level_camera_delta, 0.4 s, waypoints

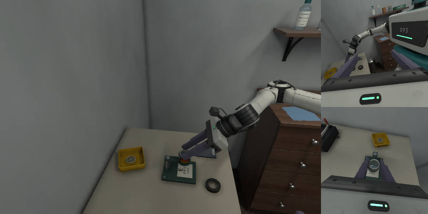R 86 512 532, -71 70 10, 14 0 99, 41. L 287 328 143, 36 22 90, 92 8 -39, 128. Camera 1448, -1 51 86, 100 2 0

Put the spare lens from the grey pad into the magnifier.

R500505500500500500490
